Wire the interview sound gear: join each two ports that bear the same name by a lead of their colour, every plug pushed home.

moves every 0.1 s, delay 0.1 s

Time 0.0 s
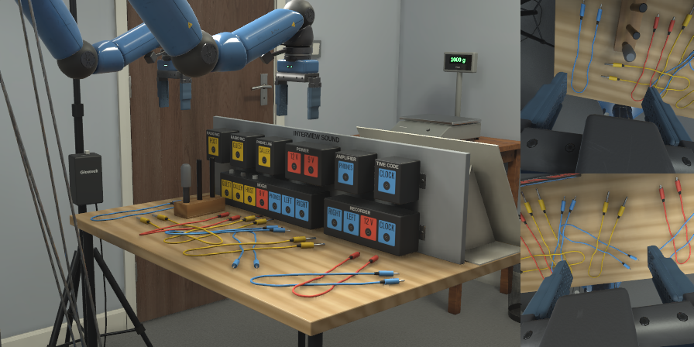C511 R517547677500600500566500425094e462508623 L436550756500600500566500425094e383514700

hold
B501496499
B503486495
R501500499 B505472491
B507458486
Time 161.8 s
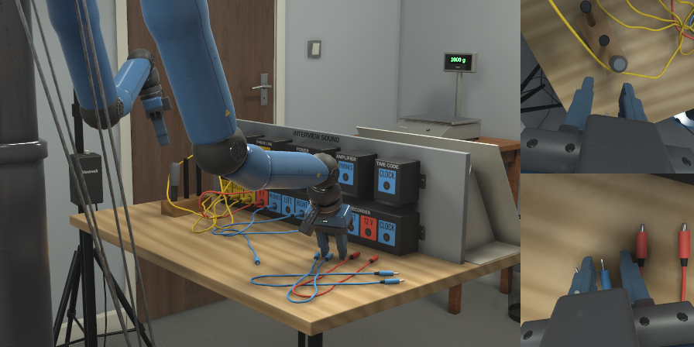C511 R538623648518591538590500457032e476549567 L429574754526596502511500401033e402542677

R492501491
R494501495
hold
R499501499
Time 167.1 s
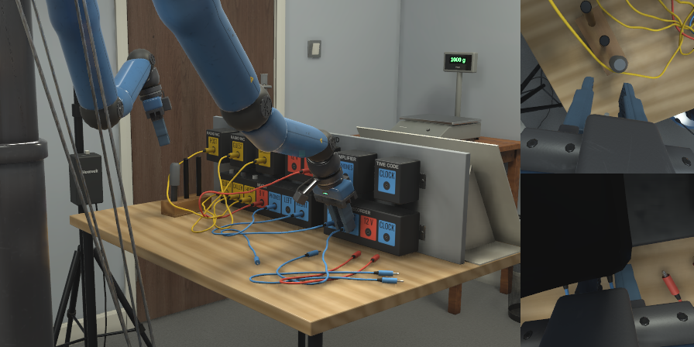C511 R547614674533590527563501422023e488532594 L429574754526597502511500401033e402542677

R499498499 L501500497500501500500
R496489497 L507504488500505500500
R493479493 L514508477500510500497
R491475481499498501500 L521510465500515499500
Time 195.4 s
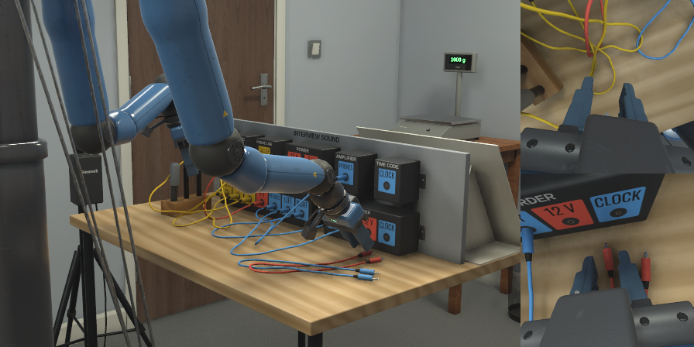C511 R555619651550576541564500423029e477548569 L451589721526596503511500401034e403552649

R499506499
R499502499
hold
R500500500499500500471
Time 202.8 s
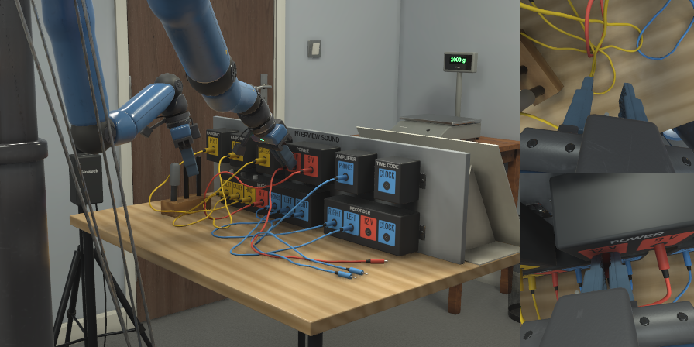C511 R515583715550577540563500422010e471517616 L452589721526596503511500401034e403552649

hold
R500500499500500500500
R499500499500500500514
hold
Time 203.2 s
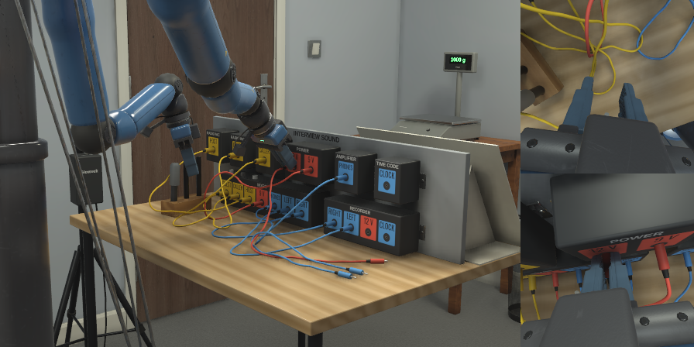C511 R515583715550577540563500422010e471518615 L451589721526596503511500401034e403552649

hold
hold
hold
hold
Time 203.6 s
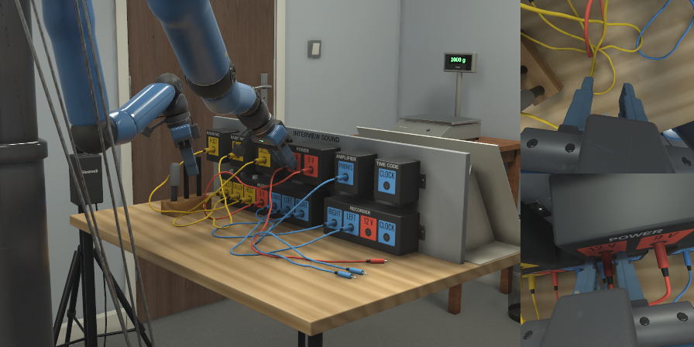C511 R515583715550577540563500422024e470519615 L451589721526596503511500401034e403552649

R499498499
R495490495
R491483488499501501500
R497481476499504501500
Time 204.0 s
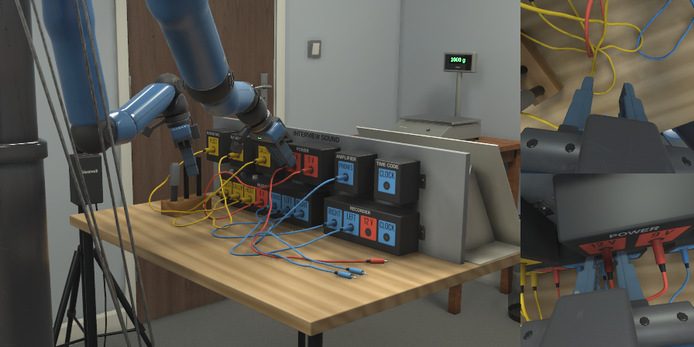C511 R513580713550577540563500422024e469521613 L451589721526596503511500401034e403552649

R507484465499507502503
R519491459498510503500
R526496457497512503504
R529499456497513504500
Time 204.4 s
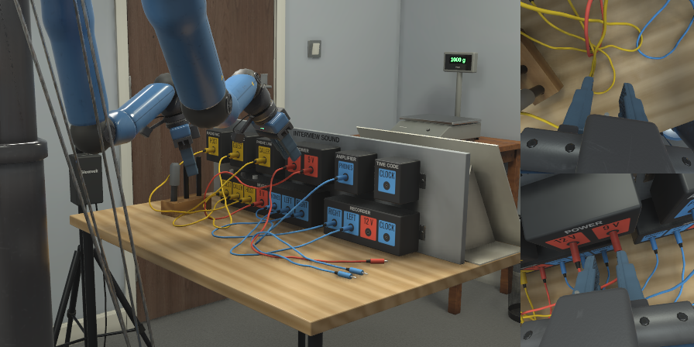C511 R518574698551580533553500415024e469532602 L451589721526596503511500401034e403552649

R529500455498513504500
R529501455498513504500
R528501455498513504500
R527501455498513504500
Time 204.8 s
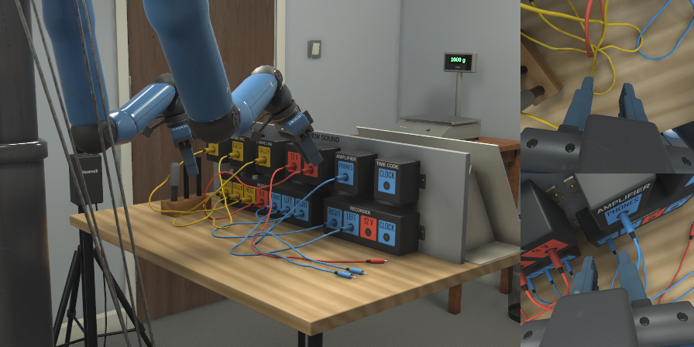C511 R530574678551584520536501407028e473538593 L451589721526596503511500401034e403552649

R527503456498512504500
R527508458498512504500
R525515459499512504500
R522524463499511503500
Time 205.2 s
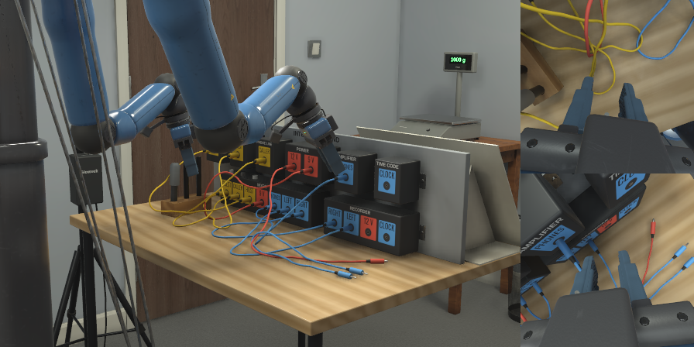C511 R542577659548587510519500402028e477542585 L451589721526596503511500401034e403552649

R520532467499509503500
R516538473499507503500
R514542477500506502500
R512543480500506501500
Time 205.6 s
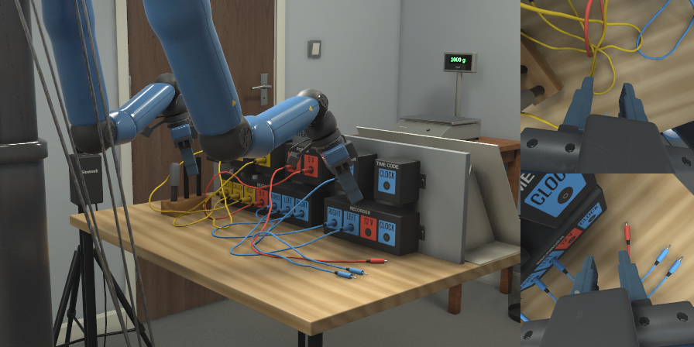C511 R550592646544590503506500400028e479544579 L451589721526596503511500401034e403552649

R511541481500506501500
R509533485500504501500
R506523489500503501500
R503511495
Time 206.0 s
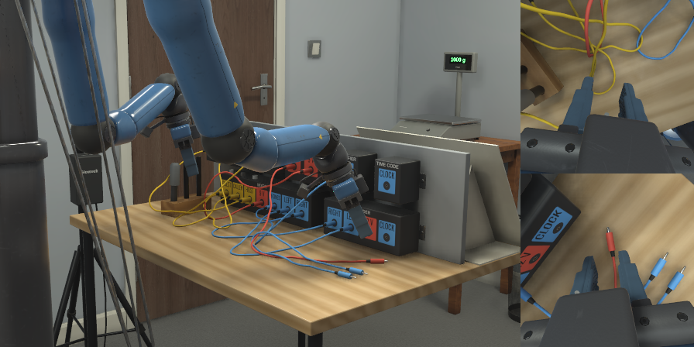C511 R554609638543590499498500400028e481545576 L451589721526596503511500401034e403552649

hold
hold
hold
R505508500500499500500
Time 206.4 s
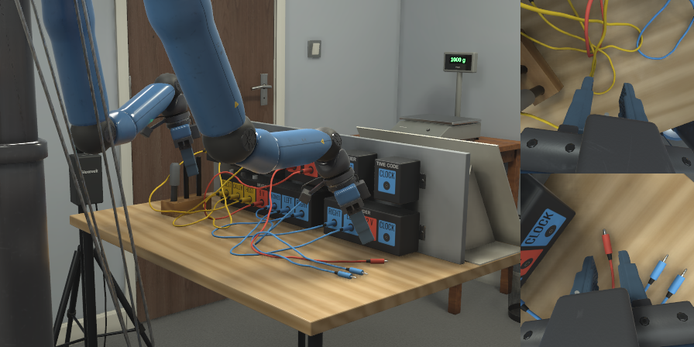C511 R555610638543590499497500400028e481545576 L451589721526596503511500401034e403552649

R510517499500498501500
R512522499
R512523500500498500500
R508519500
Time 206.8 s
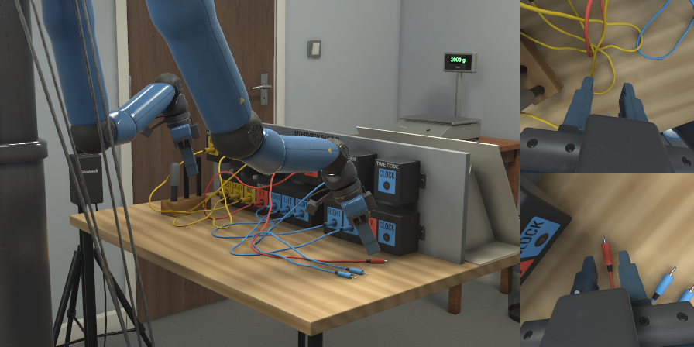C511 R559618637542591500499500400028e484543578 L451589721526596503511500401034e403552649

R502513500
R499507499
hold
hold
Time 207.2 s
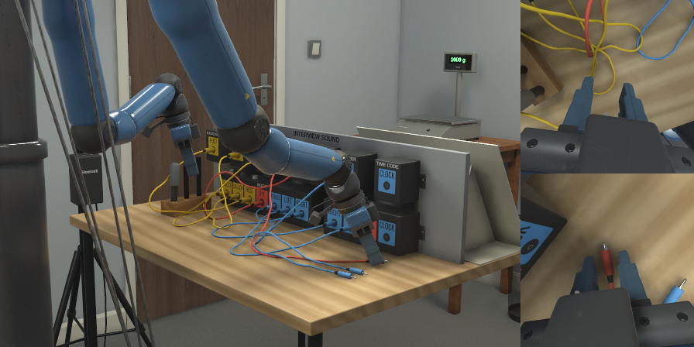C511 R560623637542591500500500400028e487540581 L451589721526596503511500401034e403552649

R500500500500500500472
hold
hold
hold
hold
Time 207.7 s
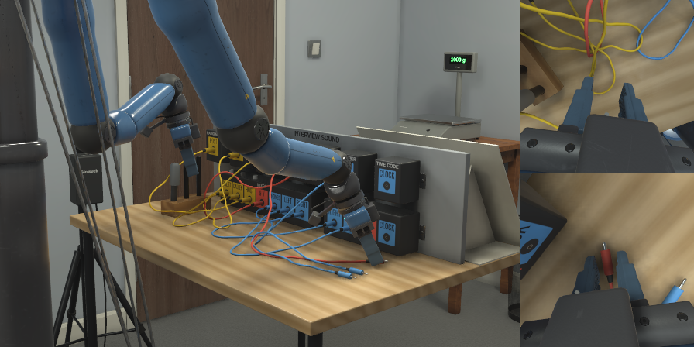C511 R560623637542591500500500400017e487541580 L451589721526596503511500401034e403552649

hold
hold
hold
R500488500
R500476500
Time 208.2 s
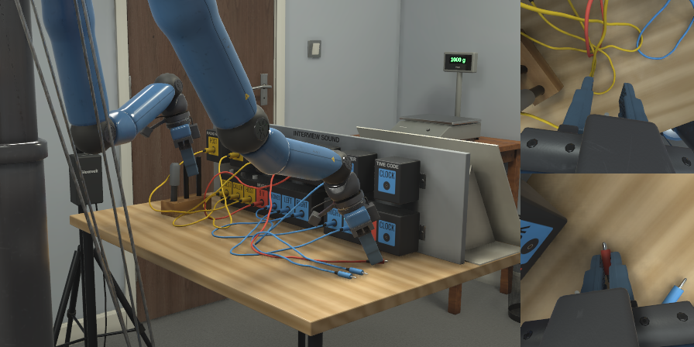C511 R560622637542591500500500400010e487541581 L451589721526596503511500401034e403552649

R498471503500497500500
R496473505500494500500
R493484510500489500500
R490496514500485500500
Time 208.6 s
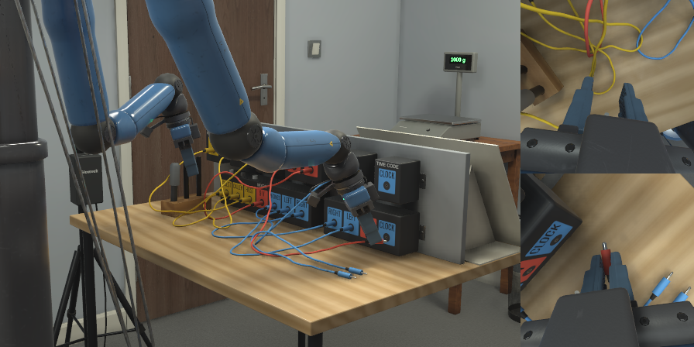C511 R559611639542591503507500400010e484543577 L451589721526596503511500401034e403552649

R489501516500483500500
R489501516500483500500
R488501515500483501500
R488501515501483501500
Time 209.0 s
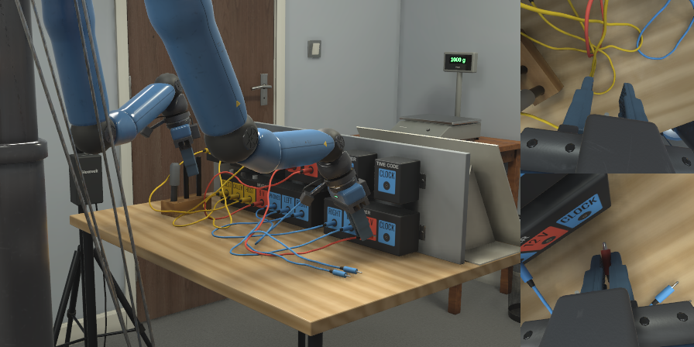C511 R554611646540591513532500405010e482544576 L451589721526596503511500401034e403552649

R488501516501483500500
R489501516500483500500
R492502516500485500500
R497503517500487500500
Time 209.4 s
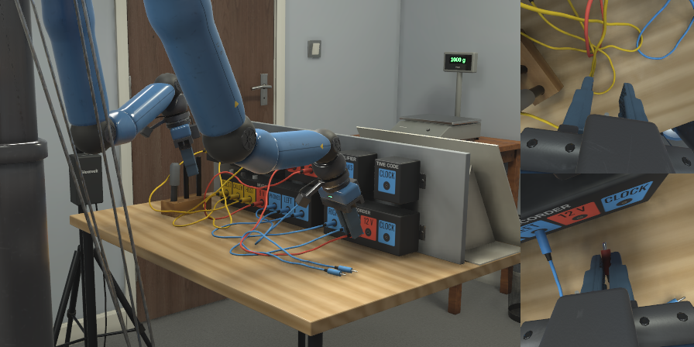C511 R549612653535591523555500417010e481544576 L451589721526596503511500401034e403552649

R505504515500492500500
R510505512
R508503507
hold
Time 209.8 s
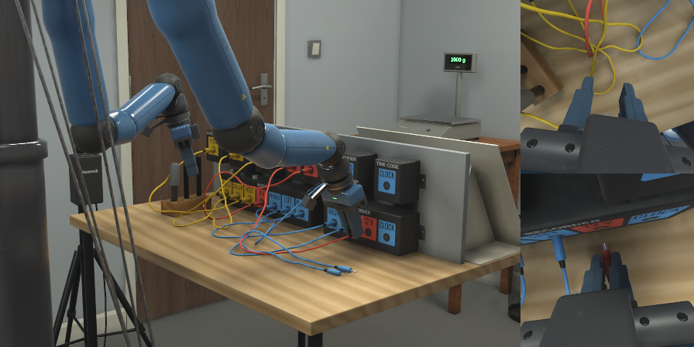C511 R552614659532591526563500422010e485541581 L451589721526596503511500401034e403552649

hold
hold
R504500503
R508500506
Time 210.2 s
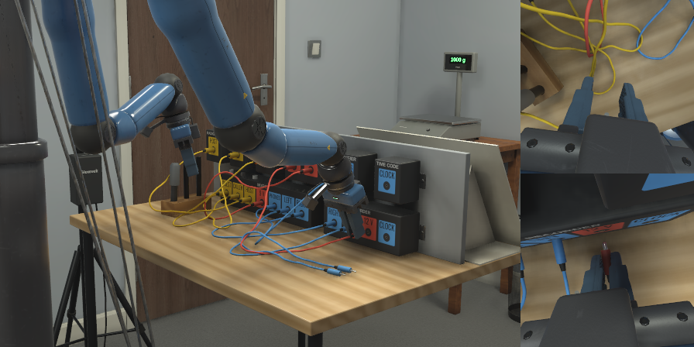C511 R552614659532591526563500422010e486540582 L451589721526596503511500401034e403552649

R509500507
R507500506
R506499504500500499500
R506500504
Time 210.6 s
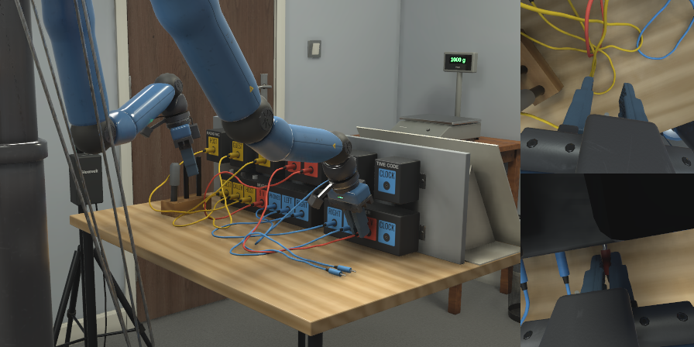C511 R555614662532591526563500422010e489537586 L451589721526596503511500401034e403552649

R508499505501500499500
R509499507
R511498508
R511498508502500498500
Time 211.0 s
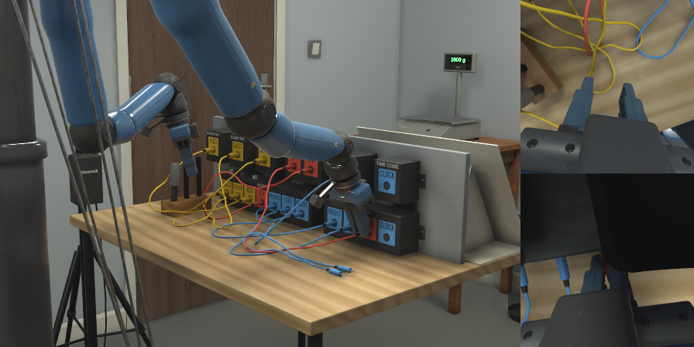C511 R556614663532591526563500422010e491535588 L451589721526596503511500401034e403552649

R510498507
R509498506503500496500
R505499503502500497500
R500499499501500499500
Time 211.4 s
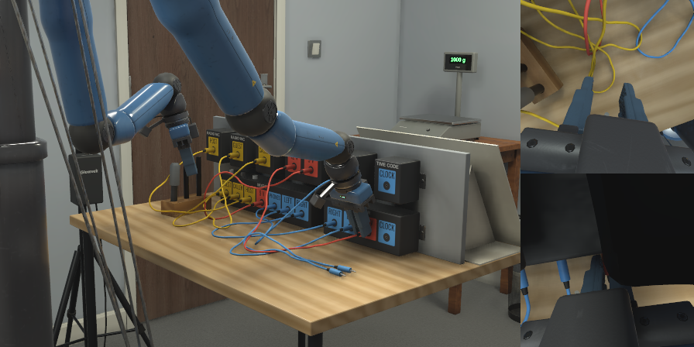C511 R556614663532591526563500422010e491534589 L451589721526596503511500401034e403552649

R499500499
hold
hold
hold
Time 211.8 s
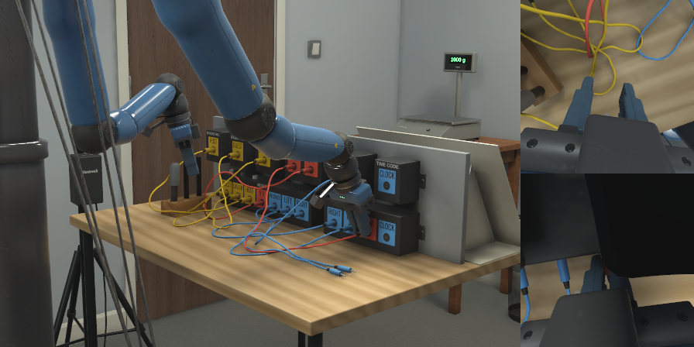C511 R556614663533591527563500422010e490536587 L451589721526596503511500401034e403552650

R500500499500500500513
hold
hold
hold
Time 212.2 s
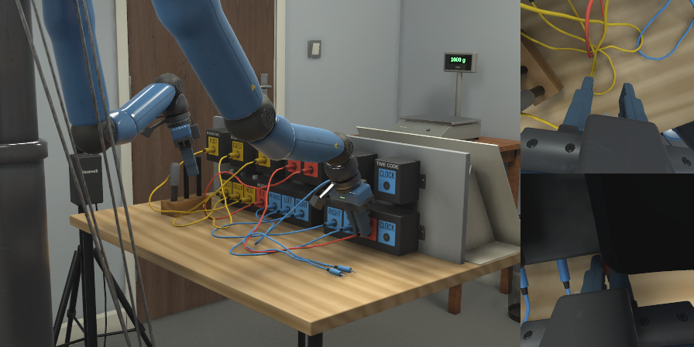C511 R556614663533591527563500422010e490536587 L451589721526596503511500401034e403552649

hold
R500499500
R499498500
R496488497
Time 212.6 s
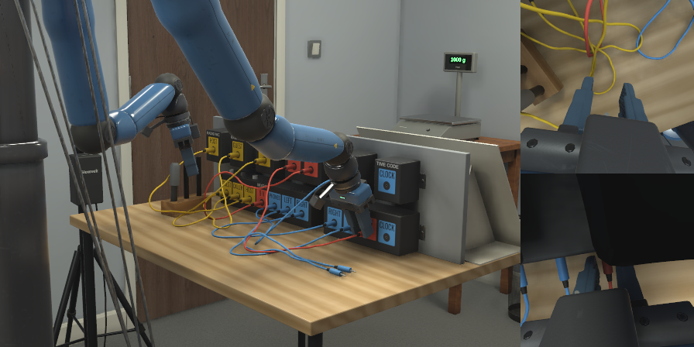C511 R556614662533591527563500422023e490536587 L451589721526596503511500401034e403552649

R492479493500501500504
R490479489500505500500
R490485486500510500500
R492494486500515500500
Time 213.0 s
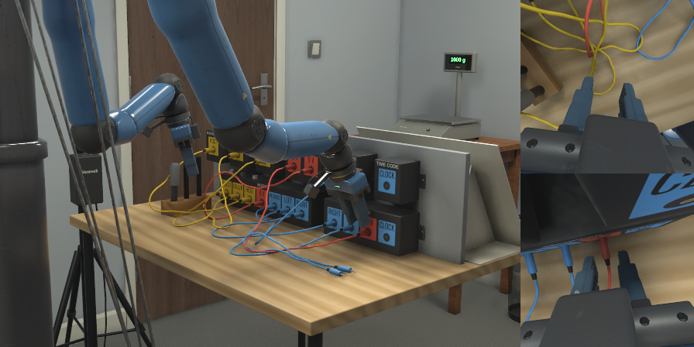C511 R553606659534591525559500419027e485541582 L451589721526596503511500401034e403552649

R493500486500517500500
R494503486500517500500
R494503485499518500500
R493502485499518500500
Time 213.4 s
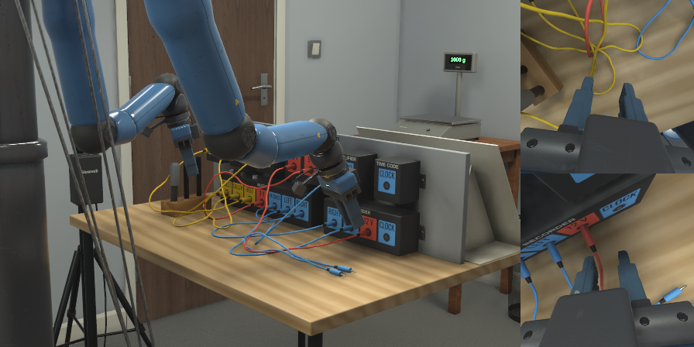C511 R550606653539591516537500407027e481544579 L451589721526596503511500401034e403552649

R493502485500517500500
R493503485500517500500
R493502485500518500500
R493502485500518500500
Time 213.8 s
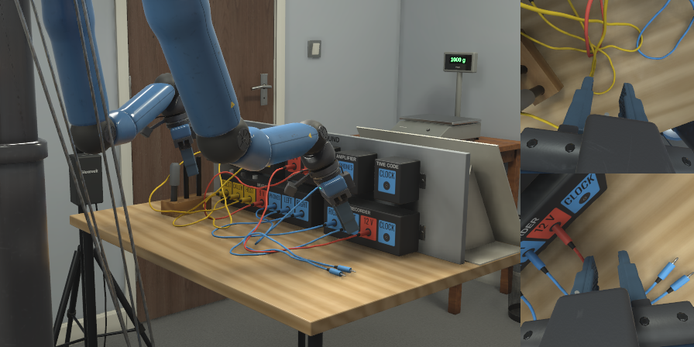C511 R547607646542591504510500401027e478545577 L451589721526596503511500401034e403552649

R493502485500517500500
R493502485500517500500
R493503485500518500500
R492503485500518500500
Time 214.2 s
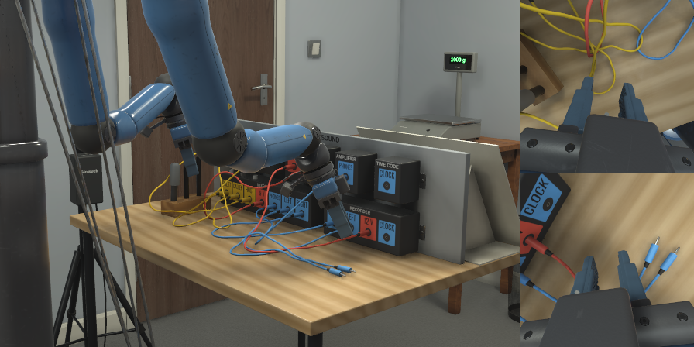C511 R543608639542591493483501401027e477546576 L451589721526596503511500401034e403552649

R492502486500517500500
R492502486500517500500
R492502485499518500500
R492502485499518500500
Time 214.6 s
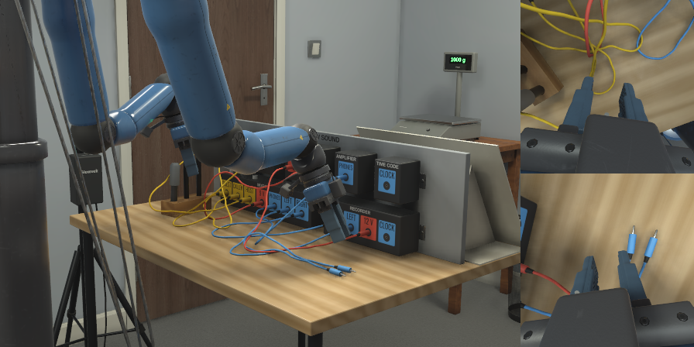C511 R540609633539591483458501409027e476546576 L451589721526596503511500401034e403552649

R492502486500516500500
R493502489500513501500
R496501492500510501500
R498500496500505500500
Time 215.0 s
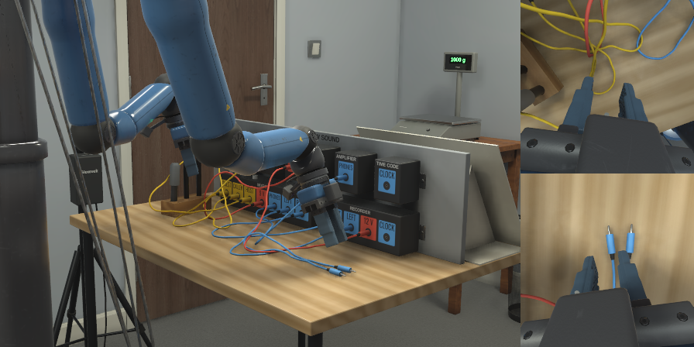C511 R537610628533591474438500421027e476546575 L451589721526596503511500401034e403552649

hold
hold
hold
R504509497500500500494
R508518494
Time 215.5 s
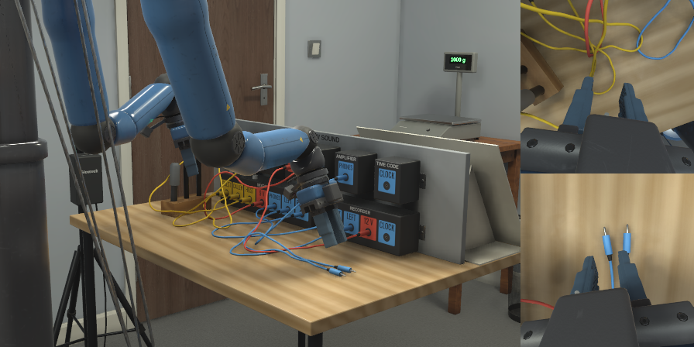C511 R536610627533591473436500423027e476546575 L451589721526596503511500401034e403552649

R509522493
R509523494
R506519496
R501513498
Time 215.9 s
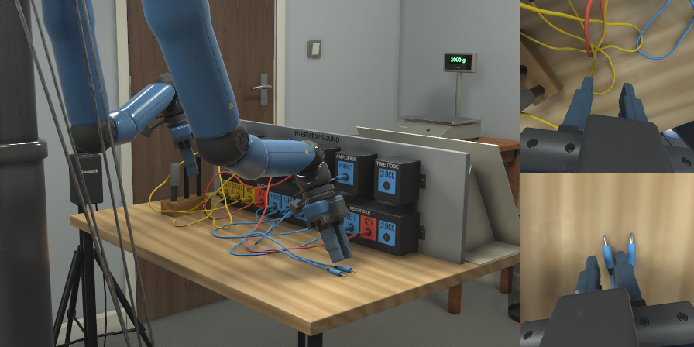C511 R540619624533591473436500423021e478545576 L451589721526596503511500401034e403552649

R499507499
R500502500500499500500
hold
R500501500500500500478
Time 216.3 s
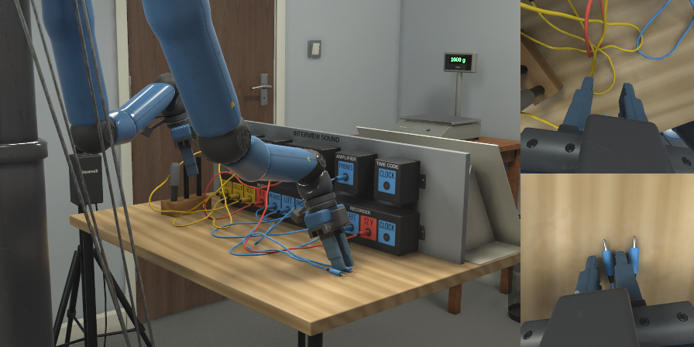C511 R541623624533591473437500423022e479545577 L451589721526596503511500401034e403552649

hold
hold
hold
hold
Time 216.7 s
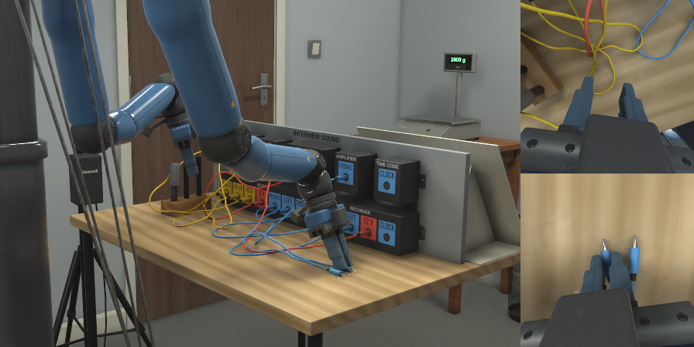C511 R541623624533590473437500423011e479545577 L451589721526596503511500401034e403552649

hold
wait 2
R500487500
R500474500500499500500
R501471501500496500500
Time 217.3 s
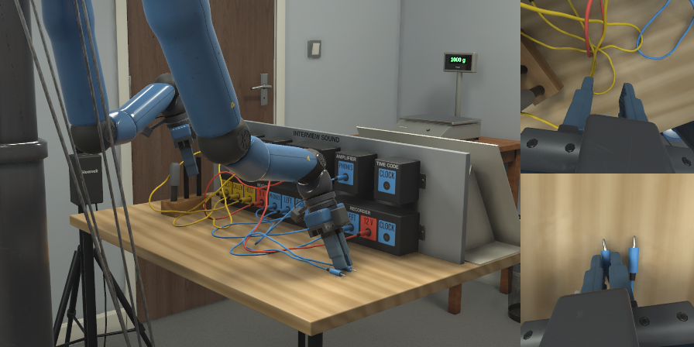C511 R541621624533590473437500423010e478545576 L451589721526596503511500401034e403552649

R502475502500492500500
R502485503500487500500
R503495505500483500500
R504500506500482500500
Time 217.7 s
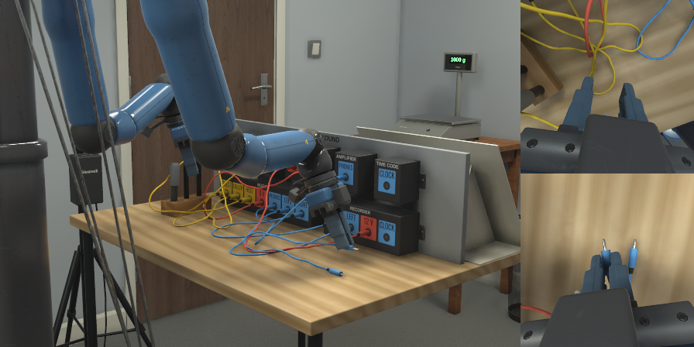C511 R541611625536591478447500415010e476547573 L451589721526596503511500401034e403552649

R503501505500482500500
R503500505500482500500
R503500505500482500500
R502500505500482500500
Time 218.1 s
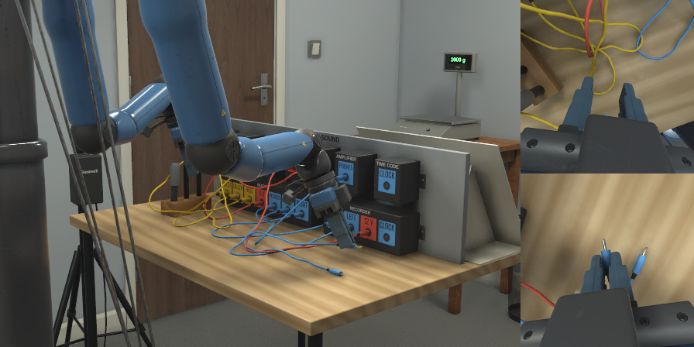C511 R543611628540591488472500404010e474549569 L451589721526596503511500401034e403552649

R502500506500482500500
R502500506500482500500
R502501505500482500500
R503500505501482499500
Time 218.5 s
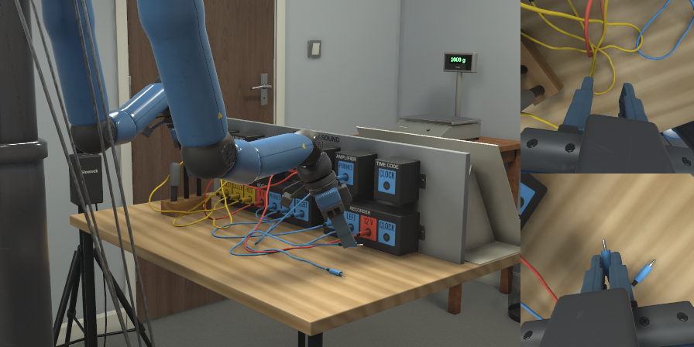C511 R544611630542591499499500400010e472550566 L451589721526596503511500401034e403552649

R502500505501482500500
R501500505500482500500
R502500506500482500500
R503501506500482500500
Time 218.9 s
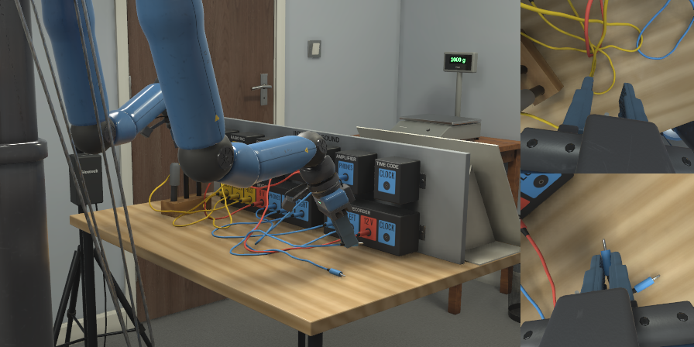C511 R545611632541591512527500404010e471551563 L451589721526596503511500401034e403552649

R504501508500481500500
R507500510500481500500
R512500514500483500500
R522502520500488500500
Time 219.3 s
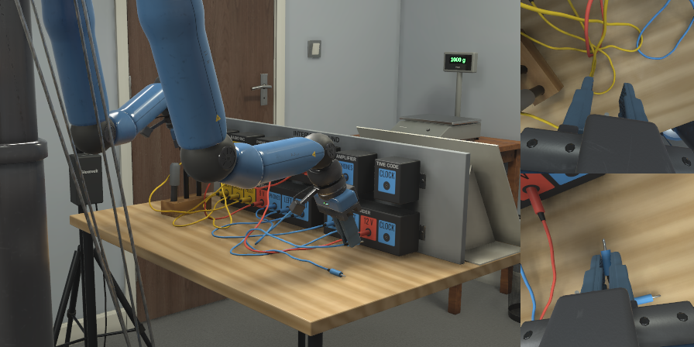C511 R547612636536591523553500415010e473550563 L451589721526596503511500401034e403552649

R530503525500493500500
R527504523
R519505516
R509503508
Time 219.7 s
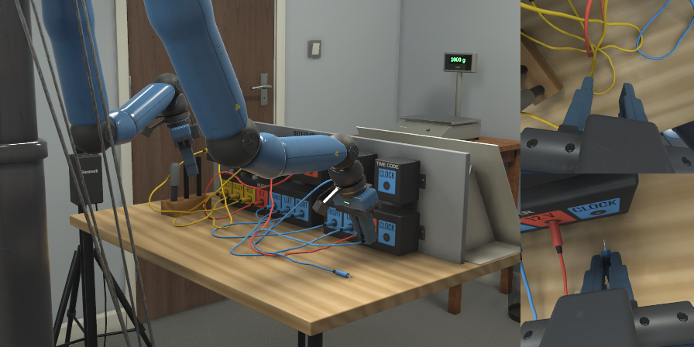C511 R558613646532591527563500422010e484545573 L451589721526596503511500401034e403552649

hold
R499499499
hold
hold
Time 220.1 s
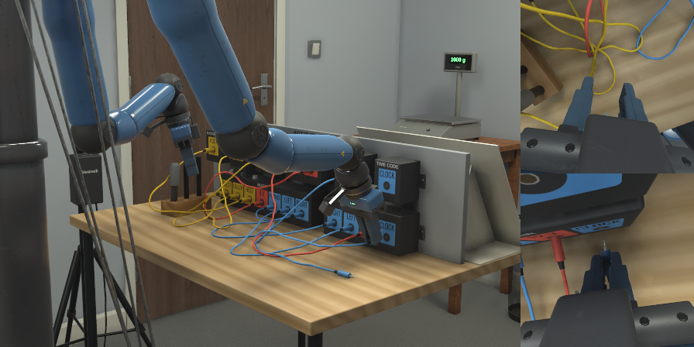C511 R560614648533591527563500422010e487543576 L451589721526596503511500401034e403552649

R505500503500500499500
R508499507
R509499507501500499500
R508499506
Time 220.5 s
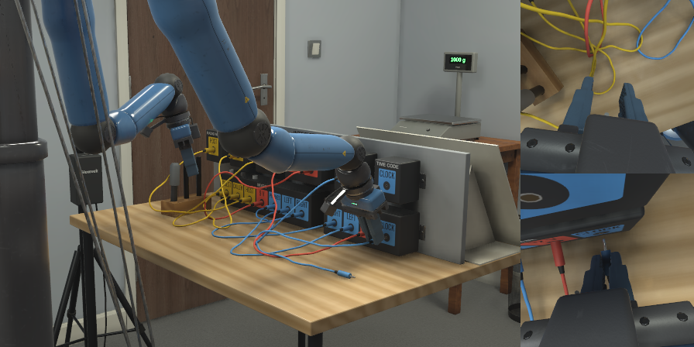C511 R562614649533590527563500422010e488542577 L451589721526596503511500401034e403552649

R506500505
R508499506
R508499506500500499500
R509498506501500498500
